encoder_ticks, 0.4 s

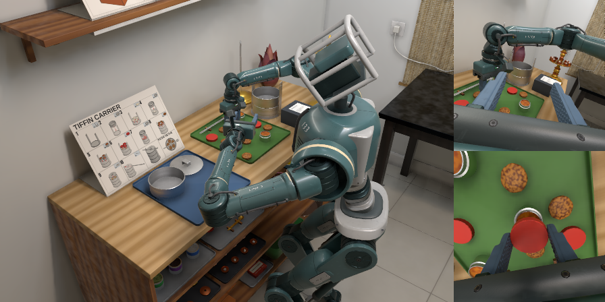R joints 95 59 -102 91 -88 82 -121, 490 -347 73, 0 0 -100, 47 88 0, 53. L joints 74 30 -85 116 -53 5 -50, 370 -137 248, 3 -100 0, -100 -3 1, 68. Torso joints 325. Base. Camera -2 1194 1050, 26 -78 -57, -95 -30 -3
3130,2718,885,3081,1051,2984,675,53,2894,2393,1079,3368,1448,2101,1477,68,325,0,0,2048

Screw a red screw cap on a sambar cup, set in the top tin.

3096,2720,876,3094,1031,2947,688,43,2893,2393,1079,3368,1448,2101,1477,68,325,0,0,2048
